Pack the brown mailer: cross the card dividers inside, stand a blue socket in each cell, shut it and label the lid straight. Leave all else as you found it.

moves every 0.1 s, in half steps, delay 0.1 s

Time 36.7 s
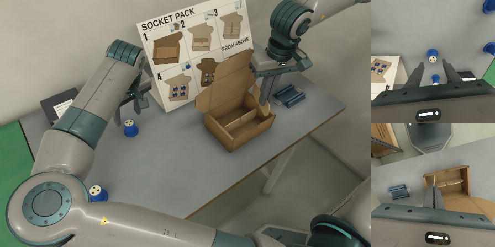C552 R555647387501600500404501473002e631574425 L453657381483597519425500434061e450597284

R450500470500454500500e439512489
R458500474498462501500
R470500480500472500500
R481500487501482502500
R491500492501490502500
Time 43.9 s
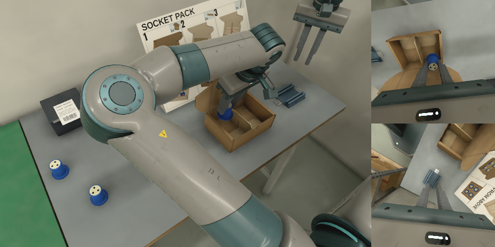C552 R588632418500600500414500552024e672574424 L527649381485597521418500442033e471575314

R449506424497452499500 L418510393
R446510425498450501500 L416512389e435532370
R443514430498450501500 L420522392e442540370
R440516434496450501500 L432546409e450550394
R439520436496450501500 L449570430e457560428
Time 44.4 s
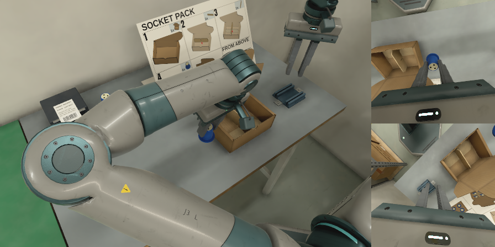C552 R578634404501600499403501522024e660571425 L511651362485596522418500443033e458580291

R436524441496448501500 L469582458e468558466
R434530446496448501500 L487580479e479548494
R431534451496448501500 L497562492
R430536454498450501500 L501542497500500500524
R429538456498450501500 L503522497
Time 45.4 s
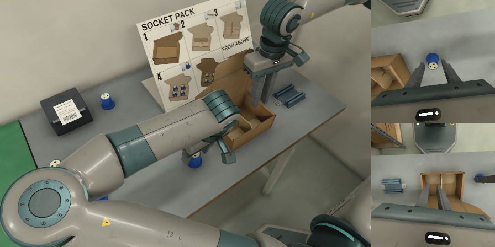C552 R551646385503600496410501456024e625577425 L504666353485597521418500442057e452590282

R469546483498478501500e456532502 L521408506478500486500
R484536491e476526504 L527420506472500480500
R494522496 L527438506472500480500
R499510498501498502500 L525456504477500482460
L518470503484500489500
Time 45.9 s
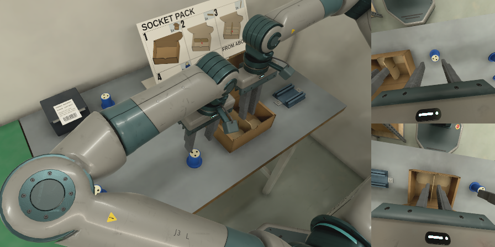C552 R544655381504600495418500443024e616582425 L507651354494599508418500442057e455583284

L513480500489502493500
L509488501
L506492500497500497500
hold
hold
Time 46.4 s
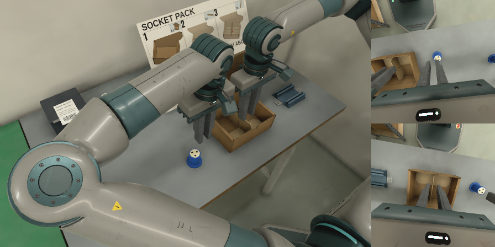C552 R544655381503600496419500442024e616583425 L509647354500600500418500443017e457582288

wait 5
R504498501 L504500501
hold
hold
R504500501
hold
hold
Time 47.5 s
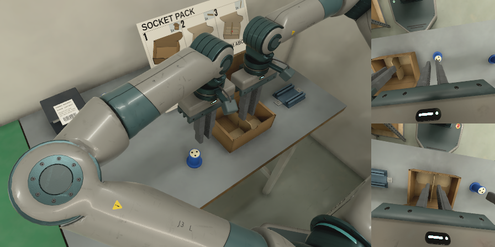C552 R544655382503600496418500442024e616583425 L510647354500600500418500442017e457582288

R504516499
R504532499
R504548501
R503552501
R503544501
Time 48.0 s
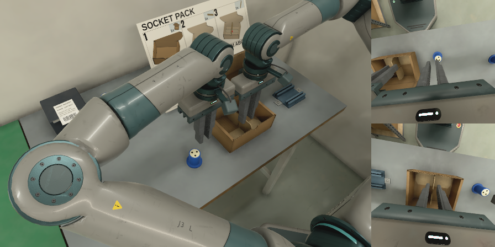C552 R545660382504600496419500442024e616585426 L510647354500600500418500442017e457582288

R502532499
R504518499
hold
hold
R502500499500500500476
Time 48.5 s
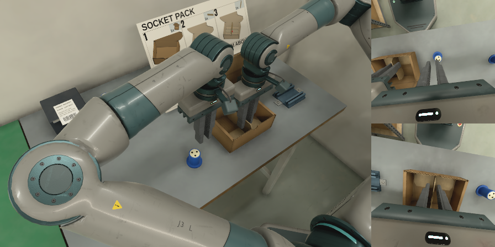C552 R545666382503600496418500442024e615589428 L510647354500600500418500442017e457582288

hold
hold
hold
R502494499
R504478499
R503454497e508474493
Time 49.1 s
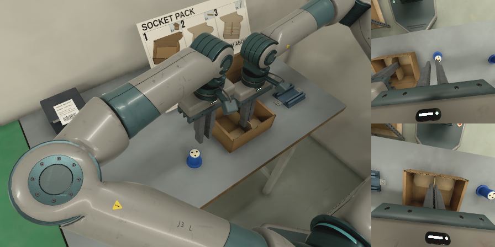C552 R545666382504600496418500442002e615589428 L510647354500600500418500442017e457582288

R505420496e512456485
R508394497e519444481
R527390506
R551404519503500501500 L507498502
R581436534 L521498512
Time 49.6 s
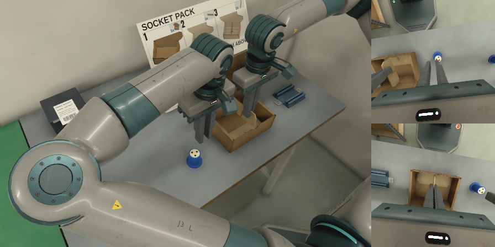C552 R545654382503600496418500442002e618581425 L510647354500600500418500442017e457582288

R606466547503500503500e614494525 L543498528
R622486556e632506530 L573500547
R629496558503502503500 L597500564
R627506559504502501500 L613502574
R622518556504502501500 L619502578e578468626
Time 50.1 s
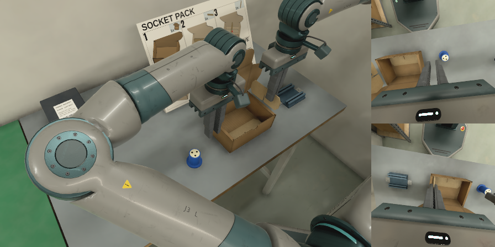C552 R564644390501600497418499442002e640579429 L518647360500600500418500442017e461579298

R600550547 L621504580
R574580532503500501500e578558520 L618510576
R544592517502500499500 L602540565
R521586506 L576572551
R506566500 L546592529
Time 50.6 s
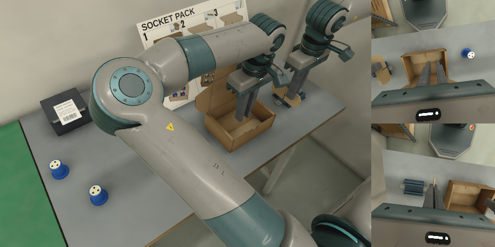C552 R582652399500600499418500443002e660588433 L539648374499600499418499442017e476574321

R501544497 L521590512
R499524498 L507570502
R501510496 L501548497
L501526497
L501512497
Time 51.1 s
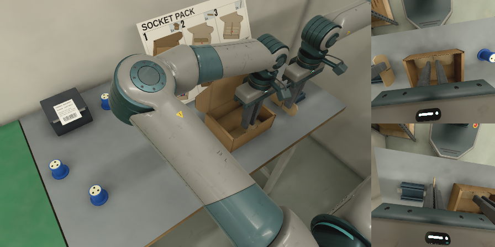C552 R584663399501600500418500443002e660593435 L546664379500600500418500442017e479581330

hold
hold
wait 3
L497498497
R497498497
hold
